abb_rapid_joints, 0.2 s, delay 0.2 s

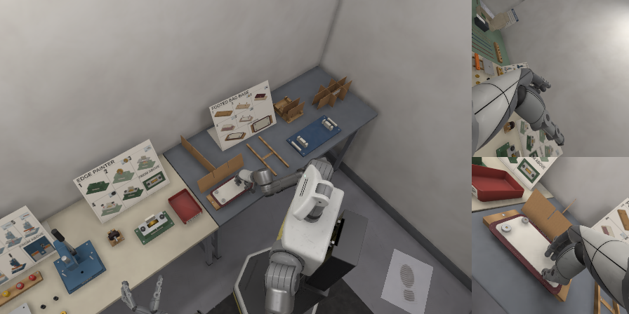R joints -6 41 -39 136 -7 -86 65, 413 -270 64, 0 -1 -100, 97 -23 1, 26, tips 15 29 134, 26 71 135, 6 72 135, -11 43 71. L joints -20 56 29 134 64 -18 103, 508 452 488, 57 -81 17, -82 -57 2, 104, tips 9 10 133, 25 -112 135, 7 -113 135, -11 -113 131. Torso joints 806. Base. Camera 146 596 1735, 19 -51 -84, -91 -41 4
T_ROB_R: MoveAbsJ [-5.9,41.5,-39.2,136.4,-7.0,-86.0,64.8], vmax, fine, tool0;
T_ROB_R: g_MoveTo 26.1;
T_ROB_R: Set_thumb [15.1,29.3,133.8];
T_ROB_R: Set_index [25.5,71.1,135.2];
T_ROB_R: Set_middle [6.4,72.1,135.0];
T_ROB_R: Set_ring [-10.6,43.3,71.0];
T_ROB_L: MoveAbsJ [-20.3,56.1,29.0,133.9,64.2,-17.8,102.8], vmax, fine, tool0;
T_ROB_L: g_MoveTo 103.7;
T_ROB_L: Set_thumb [8.8,9.9,133.1];
T_ROB_L: Set_index [24.9,-112.5,134.8];
T_ROB_L: Set_middle [6.5,-112.5,135.3];
T_ROB_L: Set_ring [-11.4,-113.1,131.3];
Set_torso [806.2];
Set_base [0.0,0.0,0.0];

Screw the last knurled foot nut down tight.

T_ROB_R: MoveAbsJ [-0.8,44.7,-42.5,135.5,0.9,-77.6,55.2], vmax, fine, tool0;
T_ROB_R: g_MoveTo 25.9;
T_ROB_R: Set_thumb [15.3,29.4,133.8];
T_ROB_R: Set_index [25.5,71.0,135.2];
T_ROB_R: Set_middle [6.4,72.3,135.4];
T_ROB_R: Set_ring [-10.6,43.3,71.1];
Set_base [0.0,-0.1,0.0];
